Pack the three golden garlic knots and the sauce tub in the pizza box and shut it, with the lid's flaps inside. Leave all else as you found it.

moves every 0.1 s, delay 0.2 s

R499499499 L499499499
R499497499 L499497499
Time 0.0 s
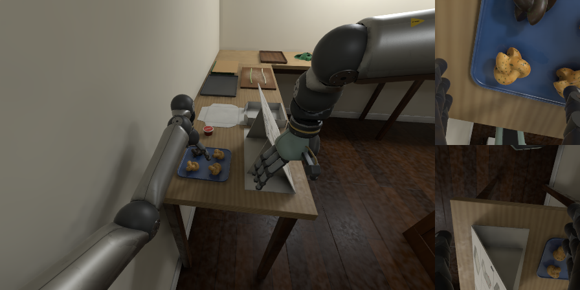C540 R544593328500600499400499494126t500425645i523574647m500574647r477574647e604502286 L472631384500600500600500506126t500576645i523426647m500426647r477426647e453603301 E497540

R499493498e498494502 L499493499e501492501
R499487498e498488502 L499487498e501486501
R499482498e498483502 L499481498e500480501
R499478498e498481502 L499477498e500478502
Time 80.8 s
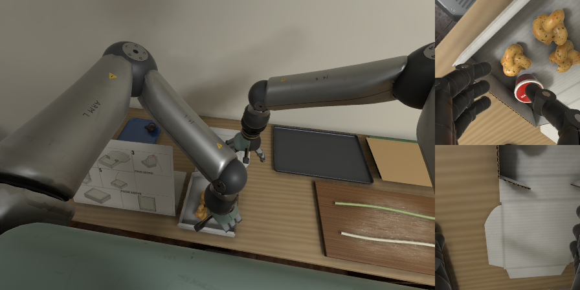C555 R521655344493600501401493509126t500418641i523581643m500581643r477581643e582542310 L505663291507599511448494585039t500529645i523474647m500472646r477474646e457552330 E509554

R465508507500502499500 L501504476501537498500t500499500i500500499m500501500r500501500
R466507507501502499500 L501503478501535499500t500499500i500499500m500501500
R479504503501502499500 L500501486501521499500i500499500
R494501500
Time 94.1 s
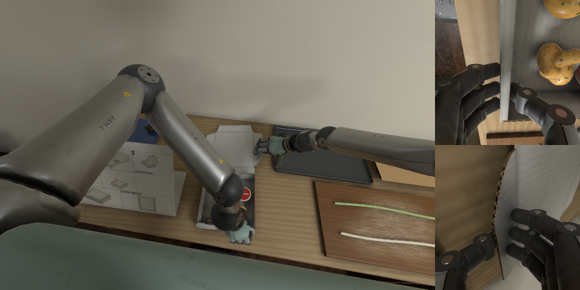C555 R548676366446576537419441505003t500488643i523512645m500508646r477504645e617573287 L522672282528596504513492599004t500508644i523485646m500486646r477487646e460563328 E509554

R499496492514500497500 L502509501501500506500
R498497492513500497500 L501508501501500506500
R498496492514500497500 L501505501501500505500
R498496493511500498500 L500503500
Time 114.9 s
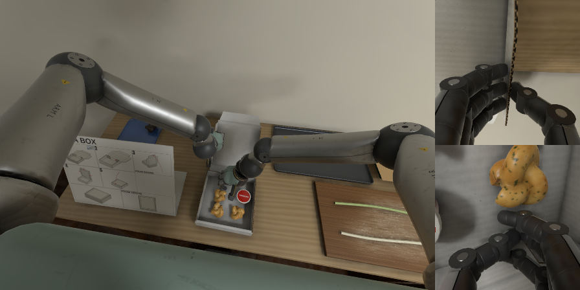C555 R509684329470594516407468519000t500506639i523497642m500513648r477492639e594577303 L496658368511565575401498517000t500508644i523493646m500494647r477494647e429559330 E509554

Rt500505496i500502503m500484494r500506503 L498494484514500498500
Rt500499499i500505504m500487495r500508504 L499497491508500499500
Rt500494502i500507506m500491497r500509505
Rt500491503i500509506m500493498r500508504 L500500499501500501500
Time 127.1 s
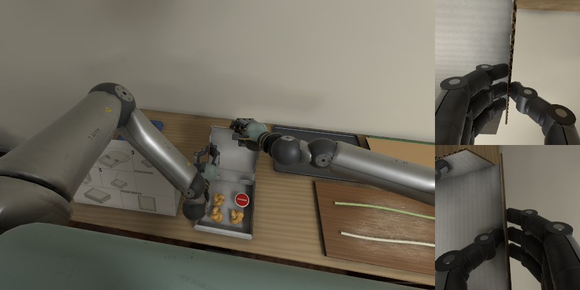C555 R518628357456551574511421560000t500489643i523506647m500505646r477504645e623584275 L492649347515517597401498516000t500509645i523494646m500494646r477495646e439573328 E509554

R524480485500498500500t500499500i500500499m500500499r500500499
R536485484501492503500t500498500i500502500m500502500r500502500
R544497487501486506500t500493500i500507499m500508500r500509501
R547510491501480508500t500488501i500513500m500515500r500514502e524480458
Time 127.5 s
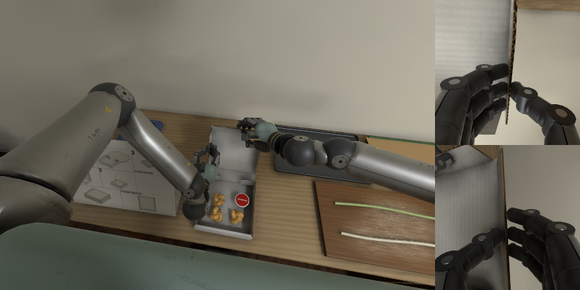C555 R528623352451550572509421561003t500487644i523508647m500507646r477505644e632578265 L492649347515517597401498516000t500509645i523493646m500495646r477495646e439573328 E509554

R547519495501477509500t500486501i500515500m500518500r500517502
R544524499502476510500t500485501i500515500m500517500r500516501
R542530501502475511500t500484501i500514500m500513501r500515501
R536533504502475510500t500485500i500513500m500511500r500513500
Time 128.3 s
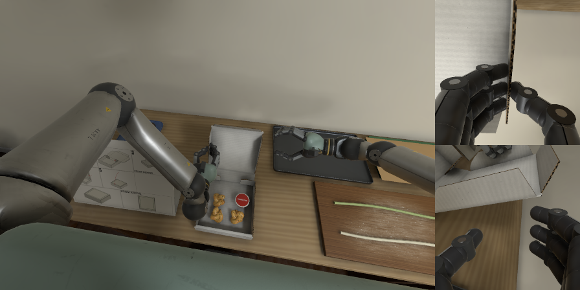C555 R557648354408528526491418557061t500459645i523537647m500537647r477537647e630581266 L492649347515517597401498516000t500509645i523494646m500495646r477495646e438573328 E509554

R475534511502494501500t500487500i500512500m500512500r500512500
R475520501503498500500t500487500i500512500m500512500r500512500
R476512495503500499500t500487500i500512500m500512500r500512500
R477508495t500488500i500512500m500512500r500512500
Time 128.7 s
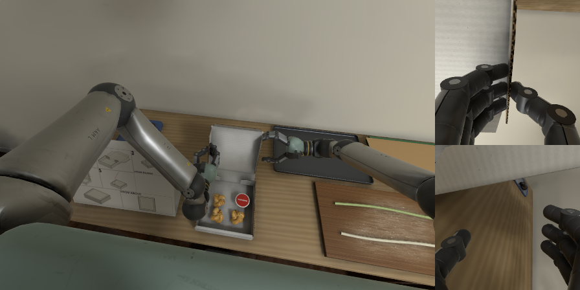C555 R547663358404524517488416554089t500444645i523551647m500551647r477551647e615592279 L492649347515517597401498516000t500509645i523494646m500495646r477495646e439573328 E509554

R478506497502500499500t500489501i500511500m500512500r500512500
R478505499502500499500t500488500i500511500m500512500r500512500
R484503500t500487498i500510500m500510500r500510500
R493500499t500492498m500507499r500507499
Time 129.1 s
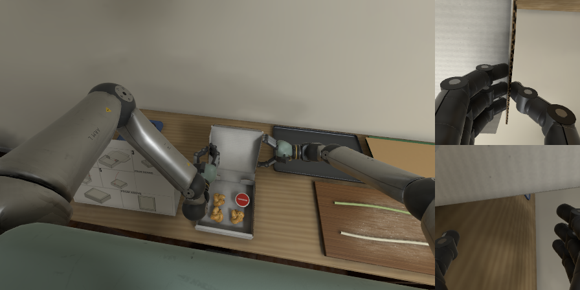C555 R539666358405524517487415551114t500432646i523564647m500564647r477564647e612594280 L492649347515517597401498516000t500509645i523494646m500495646r477495646e439573328 E509554

Rt500497500i500504500m500503500r500503500
Rt500501501i500501500m500501500
Rt500502501
hold
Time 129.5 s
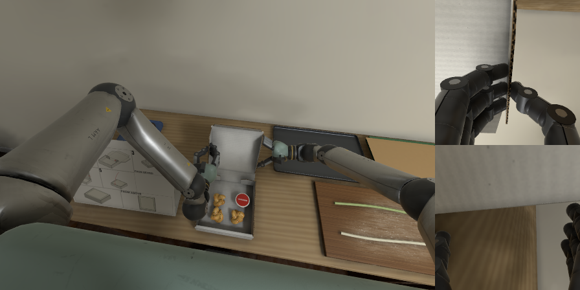C555 R536667357405525517487415551126t500423644i523573647m500573647r477573647e611595280 L492649347515517597401498516000t500509645i523494646m500495646r477495646e439573328 E509554

Lt500484493i500507497m500513494r500513494
Lt500497499i500501500m500502499r500502499
Lt500501500i500499500m500499500r500499500
hold
Lt500500499i500499499m500500499r500500499
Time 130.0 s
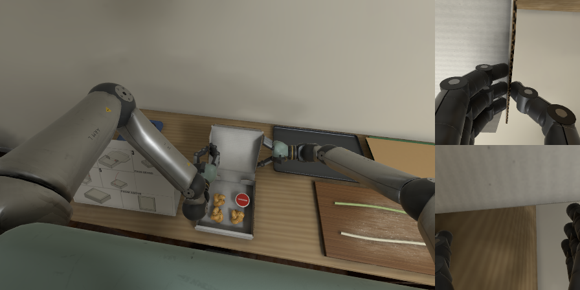C555 R536667357405525517487415551126t500425645i523573647m500573647r477573647e611595280 L492649347515517597401498516000t500510646i523492647m500493647r477494647e439573328 E509554

Lt500500499m500499499r500499499
L499499499t500503499i500496500m500496500r500496500
Lt500507499i500493501m500492500r500491500
hold
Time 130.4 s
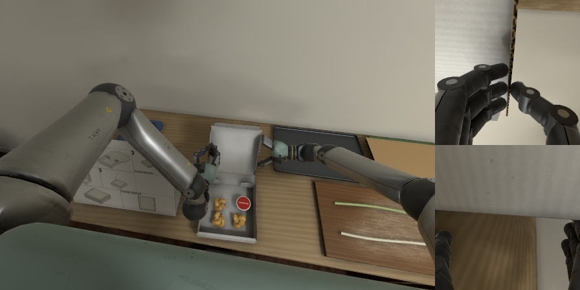C555 R536667357405525517487415551126t500425645i523573647m500573647r477573647e611595280 L492649347515517597401498516002t500512645i523492646m500492646r477493646e439573328 E509554

Lt500503500r500495500
hold
hold
hold
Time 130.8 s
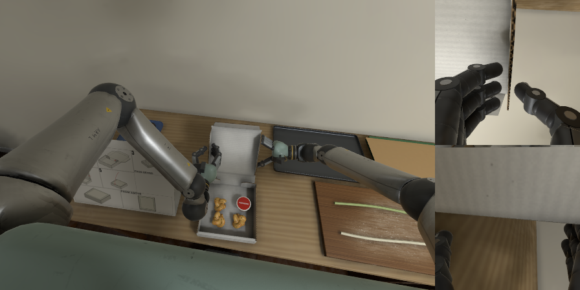C555 R536667357405525517487415551126t500425645i523573647m500573647r477573647e611595280 L492649347515517597401498516015t500517645i523485647m500485646r477485646e439573328 E509554

Ri500500499
L498499494
Ri500501499 L497497484
L496496474499500500500
L498497466496501499500e503502500
Ri500501500 L504500461490503497500e510494502
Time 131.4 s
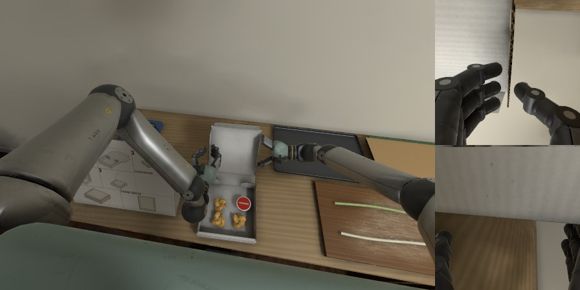C555 R536667357405525517487415551126t500425645i523572646m500573647r477573647e611595280 L491648343515517597401498516014t500517645i523485647m500485646r477485646e437576327 E509554

L512506456481505495500e494502499
L517511452474506494500e473517493
L518512449471507493500e471517492
L518511450471507492500
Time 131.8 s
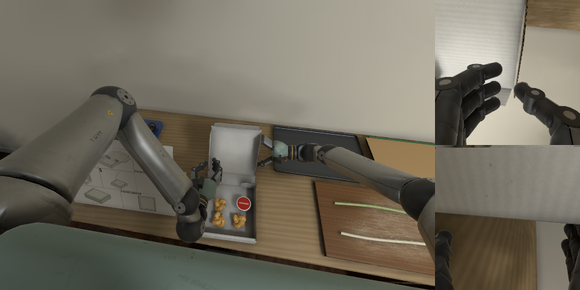C555 R536667357405525517487415551126t500425645i523573646m500573647r477573647e611595280 L494649328520532593402505520014t500517645i523485647m500485646r477485646e437576327 E509554

L519512451471508492500
L520513450471508493500
L520512451471507493500
Ri500500501 L519513450471507492500
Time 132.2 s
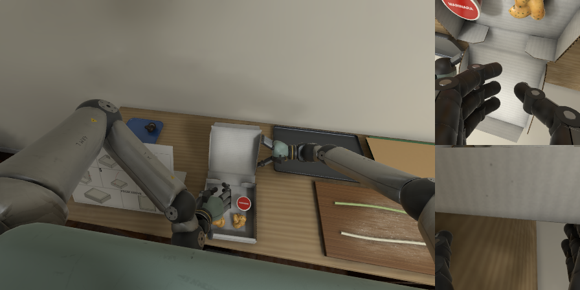C555 R536667358405525517487415551126t500425645i523574646m500573647r477573647e612595280 L503655306534565568406525523014t500517645i523485647m500485646r477485646e428582324 E509554

L518515449473507492500
Ri500499501 L516515456478506494500e521482510
L510512472488503496500e510495503
L503509485e509501500
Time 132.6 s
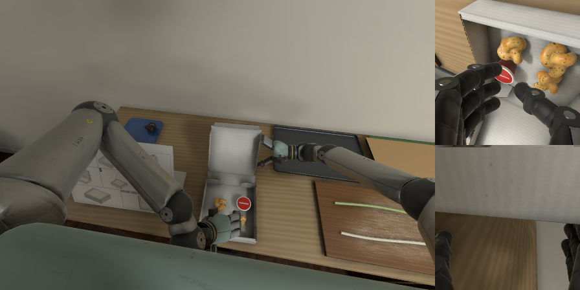C555 R536667358405525517487415551126t500425645i523574647m500573647r477573647e612595280 L512662281548582529412545517014t500517645i523485647m500485646r477485646e430580325 E509554

Ri500499500 L499507489500500498500e518498503
L499507490501499498500e528496504
L502506489500499498500e511513496
L502506488e481539481
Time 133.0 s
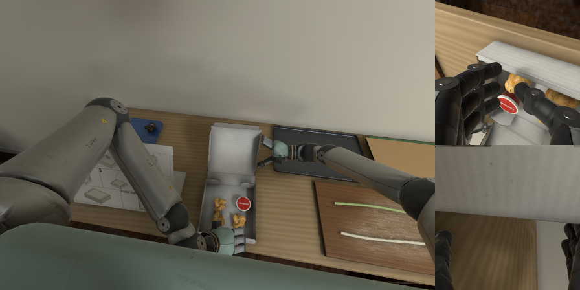C555 R536667357405525517487415551126t500425645i523573647m500573647r477573647e611595280 L514666274551583523414549515014t500517645i523485647m500485646r477485646e435581325 E509554

Ri500500499 L498508490501499499500e468554470
L495510492503498499500e473558461
L495511493504498499500e487549462
Ri500501499 L496511493504498500500e501537470
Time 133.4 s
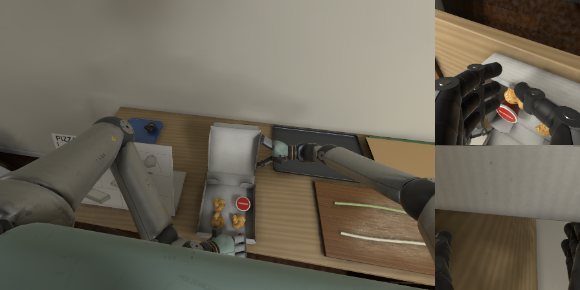C555 R536667357405525517487415551126t500425645i523572647m500573647r477573647e611595280 L515669269552582525415550514014t500517645i523485647m500485646r477485646e429601314 E509554

L498511493504498500500e507529475
Ri500501500 L500511494504498499500e506524477
L500512498503498499500e496513485
Ri500501500 L500513502e486504492
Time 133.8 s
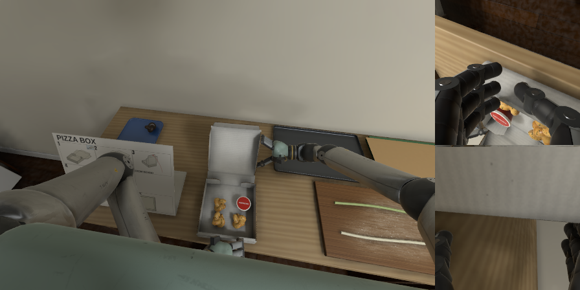C555 R536667358405525517487415551126t500425645i523572646m500573647r477573647e611595281 L514673267552580529414550514014t500517645i523485647m500485646r477485646e430612305 E509554

Ri500501500 L499513502r500500502e487498498
Le493497502
Lr500505504
Lr500507504
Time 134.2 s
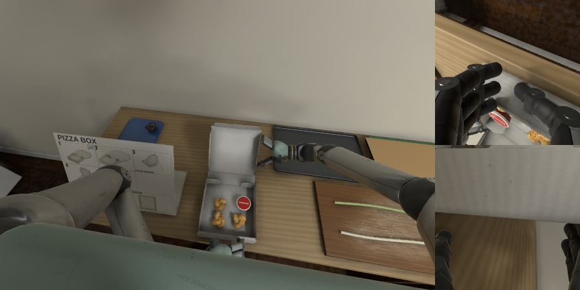C555 R537667358405525517487415551126t500425645i523574646m500573647r477573647e612596282 L514676269554577534416552515015t500517645i523485647m500485646r477480644e428617301 E509554

Ri500499501
Lr500508501
hold
Ri500499501
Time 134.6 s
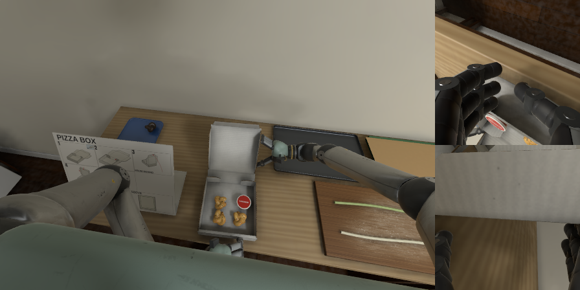C555 R536667358405525517487415551126t500425645i523574646m500573647r477573647e611595281 L514678268552578533415550514015t500517645i523485647m500485646r477485648e426616300 E509554

L498496495500500500500r500500499
Ri500499500 L497492494501500498500r500498498e497505492
Ri500498500 L498491493e495508488
L502494494500499499500e498508488
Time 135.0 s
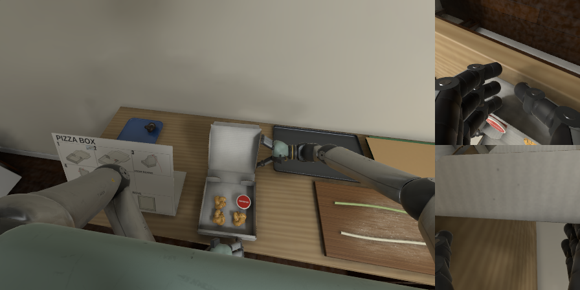C555 R536667358405525517487415551126t500425645i523574647m500573647r477573647e612595281 L514678268552579533415550514015t500517645i523485647m500485646r477488648e427616300 E509554

L506496494499498501500r500498500e501509489
L507498493498498502500e502509488
L507499494498498501500e501508489
Ri500501499 L506501496498498501500e500506492
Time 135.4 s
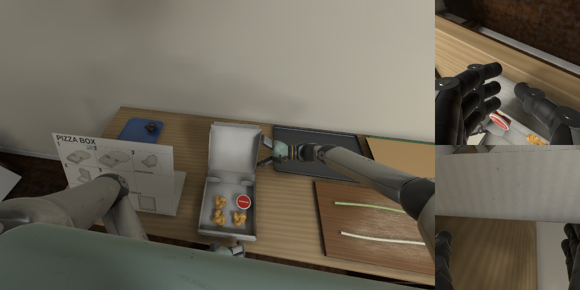C555 R536667358405525517487415551126t500425645i523572647m500573647r477573647e611595281 L515675265552579533415551512015t500517645i523485647m500485646r477485646e426622293 E509554

L505503498e497503494
Ri500502499 L505505500e494500496
L503505500e493499499
Le495499500
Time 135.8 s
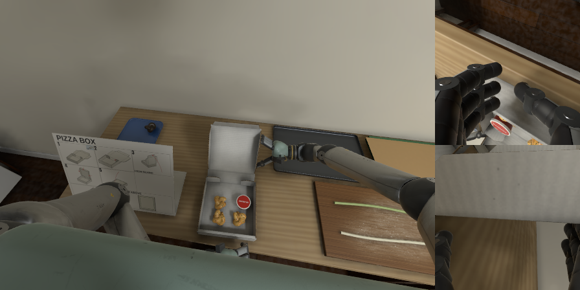C555 R536667358405525517487415551126t500425645i523572647m500573647r477573647e611595281 L518676264550580532414550509015t500517645i523485647m500485646r477485646e426624290 E509554

L499500498
Ri500501500
hold
L499499499
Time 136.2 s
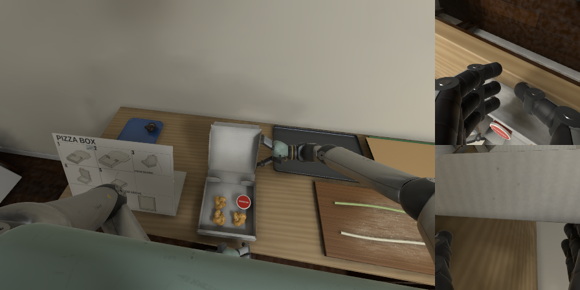C555 R536667358405525517487415551126t500425645i523573646m500573647r477573647e611595281 L519678265550580532414550509015t500517645i523485647m500485646r477485646e425624289 E509554

R499499498
R498500495500499500500 L499499501
R497501492498498500500 L499500503e490498499
R497501491497497501500i500499501 L500500504e487498497
R497501491498497501500 L499500503e487498497
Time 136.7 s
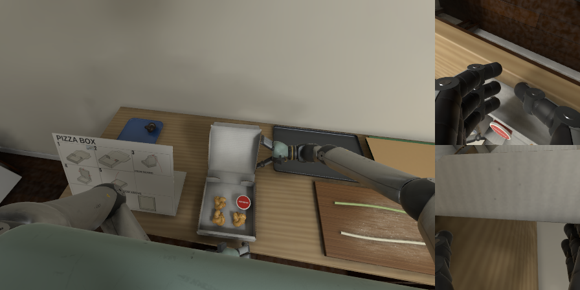C555 R536667357404525516487415551126t500425645i523574646m500573647r477573647e611595281 L519678265550580532414550509015t500517645i523485647m500485646r477485646e424623289 E509554

R497500490499497501500 L499500504e487498497
R497499489500496501500 L499500504e487498497
R498497489501496501500i500498500 L499500502e492498498
R498495490503496502500 L499500500500500500500e496499500
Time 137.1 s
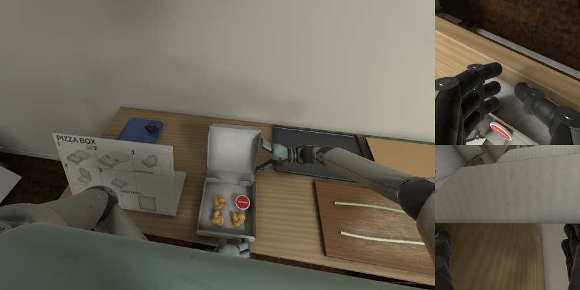C555 R535668352403523510486417553126t500425645i523574647m500573647r477573647e611595281 L519678268550580532414550509015t500517645i523485647m500485646r477485646e418623287 E509554

R498493488508494502500 Le498500501
R498491485512492502500
R497489482515491501500 Lr500501500
R497489480517491501500
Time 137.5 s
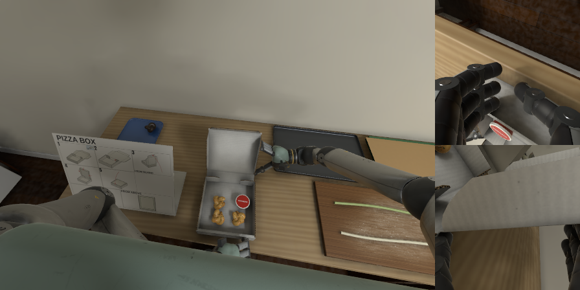C555 R534665347402520504484411543126t500425645i523572647m500573647r477573647e613593281 L519678268550580532414550509015t500517645i523485647m500485646r477485646e417623287 E509554

R497490479519491500500i500501500
R497492478519491500500e509485501
R497493478519492499500
R497495478519491498500
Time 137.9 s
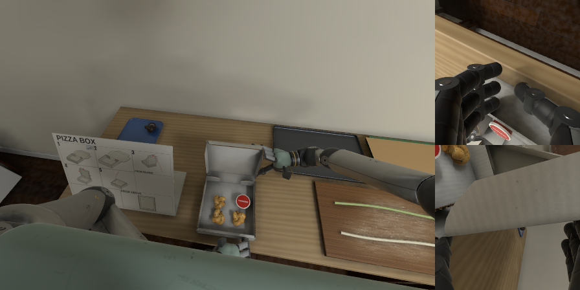C555 R533661338402519496480403515126t500425645i523573647m500573647r477573647e617588280 L519678268550580532414550509015t500517645i523485647m500485646r477485646e417623287 E509554

R497497479519491497500
R496498479519491497500
R497500480518490496500
R497502481518490495500 Lr500500501
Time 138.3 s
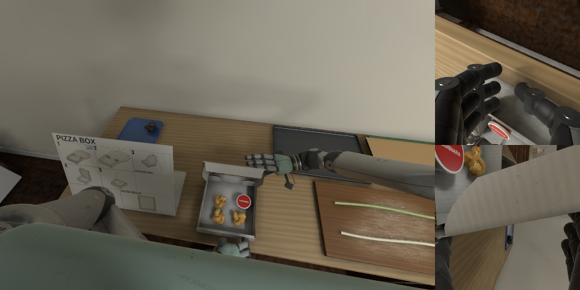C555 R532660329404525490477404484126t500425645i523573647m500573647r477573647e621580281 L519678268550580532414550509015t500517645i523485647m500485646r477485646e418623287 E509554

R496503482518491494500
R497504482517491494500i500499500
R497506484515493494500e502490501 Lr500499500
R497507487514494495500t500501500e502496499
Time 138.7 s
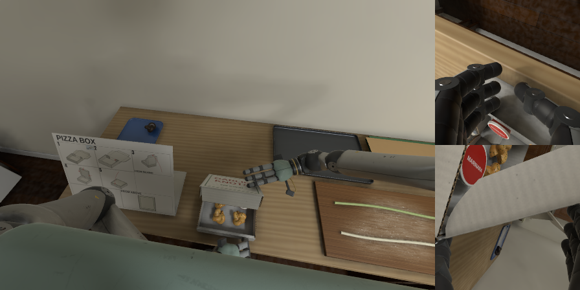C555 R531661322408536486474415455126t500425645i523573647m500573647r477573647e622572283 L519678268550580532414550510015t500517645i523485647m500485646r477486647e418623287 E509554

R499505491508496497500e501500499 L500499500
hold
R499501497499500499500t500502500
R499501497
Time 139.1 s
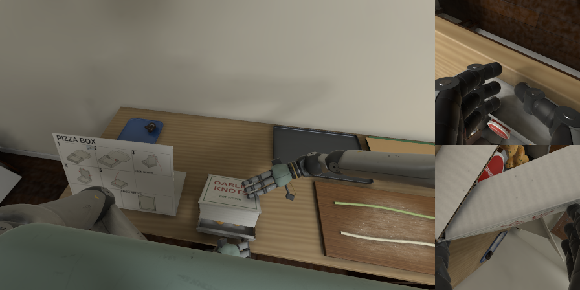C555 R531663319411543486473424441126t500424645i523573647m500573647r477573647e623571282 L519679268550580532414550510015t500517645i523485647m500485646r477486647e417623287 E509554

hold
Rt500502501 Lr500498500
R499501497499500500500i500501500m500501500r500501500
R500503495503500498500t500500501i500502500m500502499r500502499e502502497
R501506492508500495500e507501491
